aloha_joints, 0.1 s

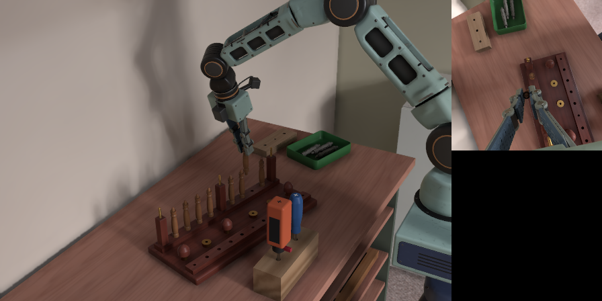R joints 11 43 17 82 -32 66 122, 581 -78 170, -8 -30 -95, -97 24 1, 13. Torso joints 429. Base. Camera -139 1143 938, 47 -74 -48, -85 -52 -4
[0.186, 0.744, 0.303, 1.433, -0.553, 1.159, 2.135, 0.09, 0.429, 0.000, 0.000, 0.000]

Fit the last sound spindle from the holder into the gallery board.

[0.180, 0.742, 0.293, 1.484, -0.560, 1.113, 2.161, 0.05, 0.429, 0.000, 0.000, 0.000]
